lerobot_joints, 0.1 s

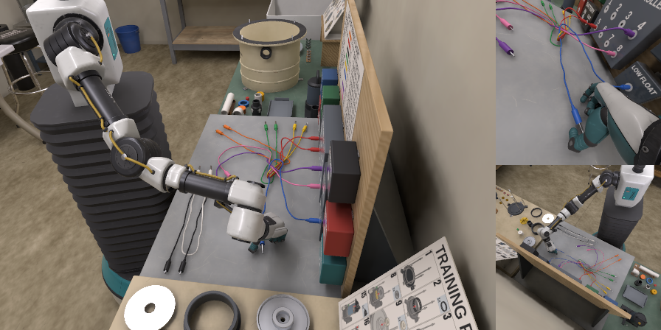R joints 28 44 49 76 -77 -68, 441 -513 793, -8 11 -99, 79 61 0, 38, tips 14 11 112, 15 83 114, 6 43 74, -10 40 65, -22 40 58. Torso joints 379. Base. Camera 340 -1115 1583, 9 76 -64, 99 -16 -5
{"j1.pos": 27.7, "j2.pos": 43.9, "j3.pos": 49.5, "j4.pos": 75.6, "j5.pos": -77.1, "j6.pos": -67.7, "grip.pos": 39, "thumb_x.pos": 14.0, "thumb_y.pos": 10.5, "thumb_z.pos": 112.1, "index_x.pos": 15.1, "index_y.pos": 83.3, "index_z.pos": 113.9, "middle_x.pos": 6.4, "middle_y.pos": 43.2, "middle_z.pos": 73.9, "ring_x.pos": -10.0, "ring_y.pos": 39.8, "ring_z.pos": 65.2, "little_x.pos": -21.6, "little_y.pos": 39.7, "little_z.pos": 58.3, "t1.pos": 379.4, "forward.pos": 0.0, "left.pos": 0.0, "turn_left.pos": 0.0}

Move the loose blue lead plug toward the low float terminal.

{"j1.pos": 23.9, "j2.pos": 46.3, "j3.pos": 56.7, "j4.pos": 77.8, "j5.pos": -77.1, "j6.pos": -62.0, "grip.pos": 43, "thumb_x.pos": 13.2, "thumb_y.pos": 7.8, "thumb_z.pos": 112.6, "index_x.pos": 15.0, "index_y.pos": 84.1, "index_z.pos": 114.1, "middle_x.pos": 6.5, "middle_y.pos": 43.5, "middle_z.pos": 73.3, "ring_x.pos": -10.0, "ring_y.pos": 39.8, "ring_z.pos": 65.8, "little_x.pos": -21.1, "little_y.pos": 39.8, "little_z.pos": 58.6, "t1.pos": 379.3, "forward.pos": 0.1, "left.pos": 0.1, "turn_left.pos": 0.0}
